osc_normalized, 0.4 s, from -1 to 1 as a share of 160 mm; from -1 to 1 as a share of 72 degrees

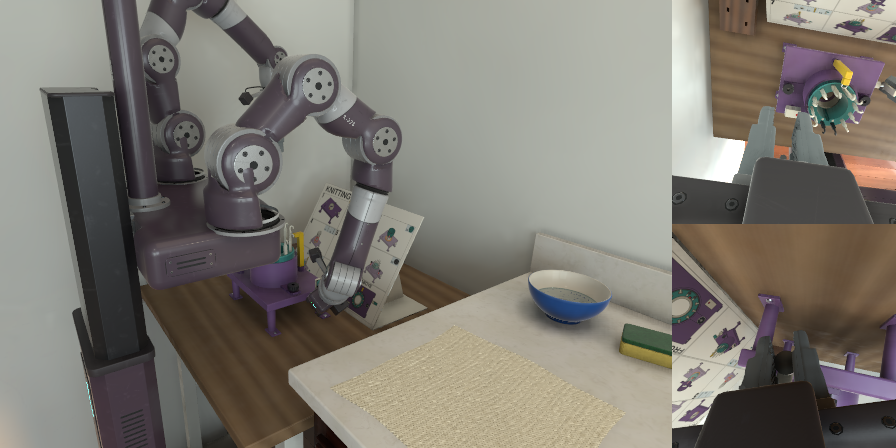R 300 -51 67, 24 71 -66, -93 -2 -36, 19. L 334 234 401, 1 0 -100, 0 -100 0, 19. Base. Camera -225 -871 599, 54 78 -32, 83 -56 1

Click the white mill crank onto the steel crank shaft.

[0.001, 0.024, -0.001, 0.002, 0.000, 0.000, 0.99, 0.000, 0.000, 0.000, 0.000, 0.000, 0.000, 0.60, 0.000, 0.000, 0.000]
